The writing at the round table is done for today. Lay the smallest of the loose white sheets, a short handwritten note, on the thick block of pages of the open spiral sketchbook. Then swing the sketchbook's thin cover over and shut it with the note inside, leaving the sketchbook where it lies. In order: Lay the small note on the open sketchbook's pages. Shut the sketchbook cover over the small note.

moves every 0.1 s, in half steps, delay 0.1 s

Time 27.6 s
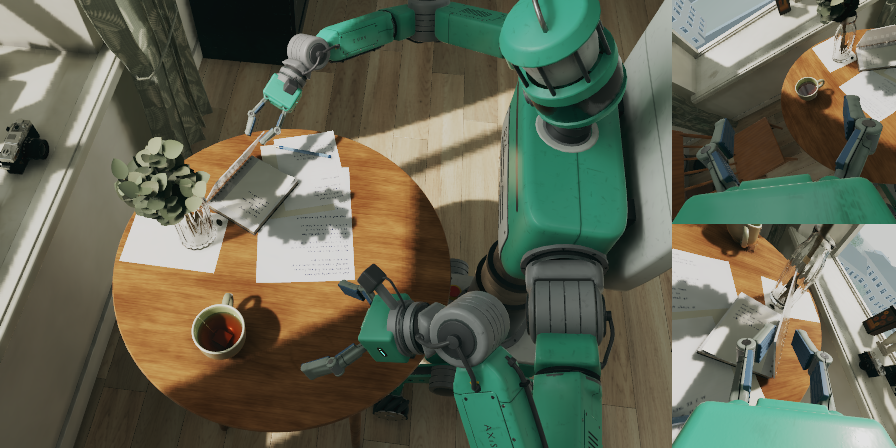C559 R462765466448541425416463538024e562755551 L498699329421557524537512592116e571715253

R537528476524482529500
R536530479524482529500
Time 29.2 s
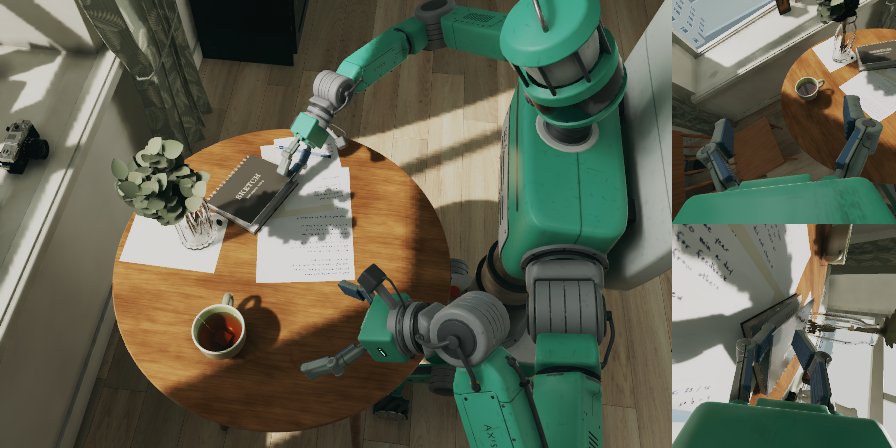C559 R476784456450546426454414478024e567760552 L498699329421557524537512592116e571715253

R519496528
R532494544
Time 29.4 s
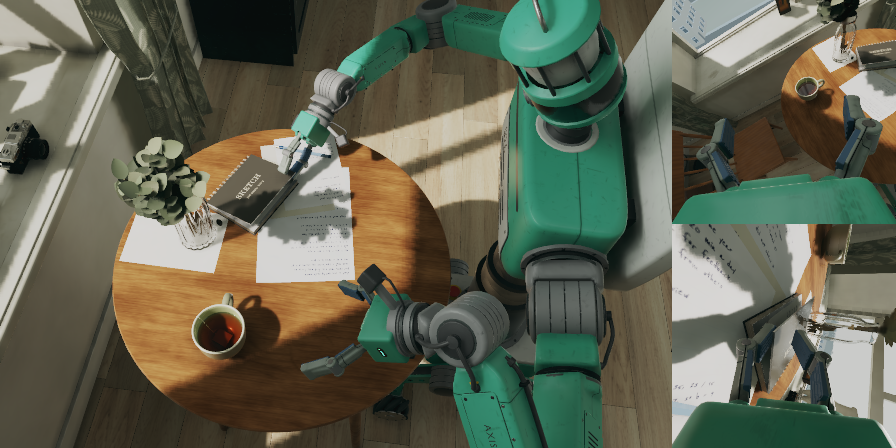C559 R477783459450546427454414478024e569759554 L498699329421557524537512592116e571715253

R541488556
R545464565
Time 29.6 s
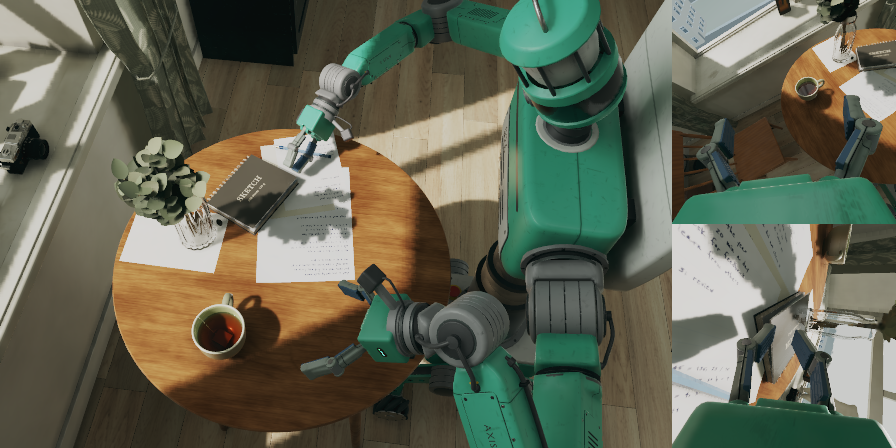C559 R481783464450546427454414478024e574757558 L498699330421557524537512592116e571715253

R546436567498500500540
R542410561498500500540e552454543
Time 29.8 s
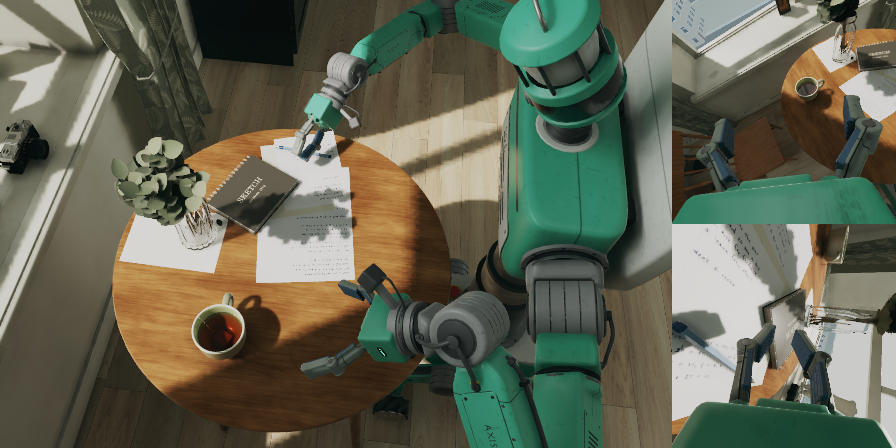C559 R487775473449545427454414479024e580753563 L498699330421557524537512592116e571715253

R537406550500500500540
R524436529500498500540
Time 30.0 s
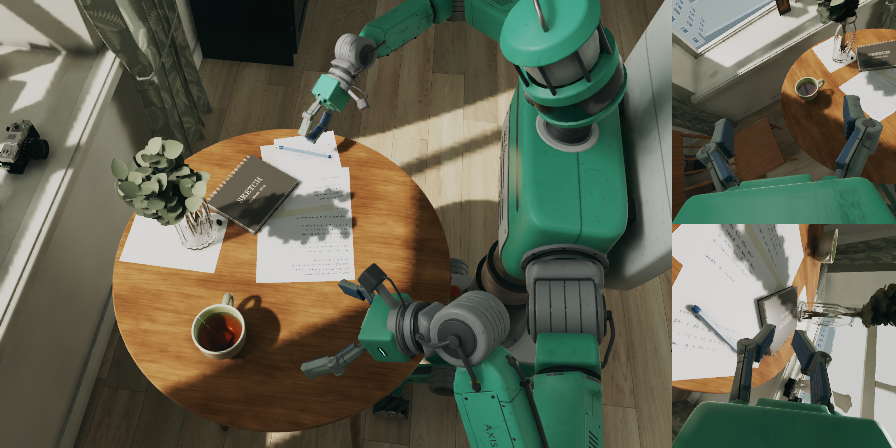C559 R489768477449545427454414479037e585748567 L498699330421557524537512592116e571715253

R509472510500498500533
hold
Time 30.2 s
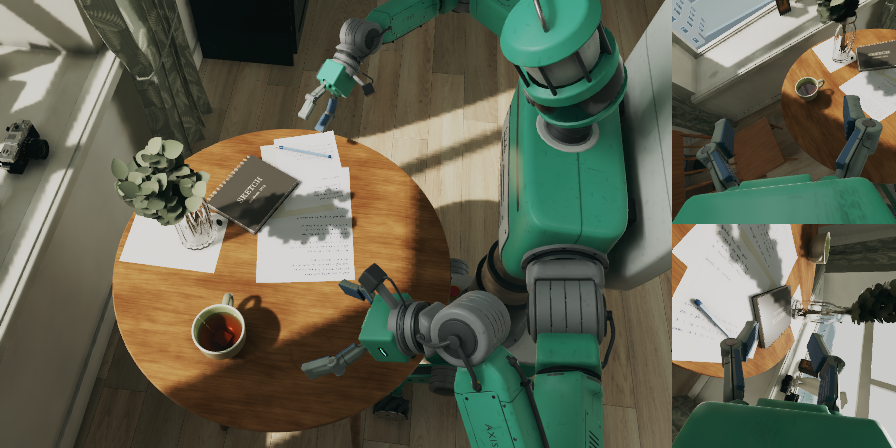C559 R490765478450545426454414478070e586746568 L498699330421557524537512592116e571715253

R500498500
hold
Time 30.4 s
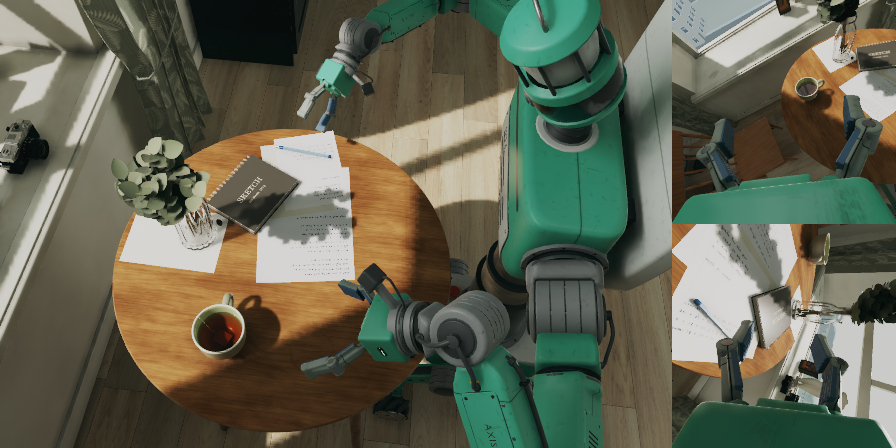C559 R490765478450545426454414478070e586746568 L498699330421557524537512592116e571715253

hold
hold
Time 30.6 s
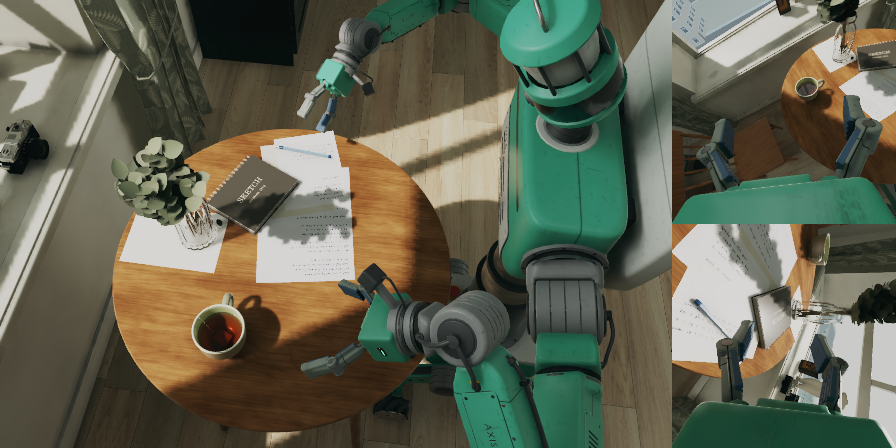C559 R490765478450545426454414478070e586746568 L498699330421557524537512592116e571715253

hold
hold
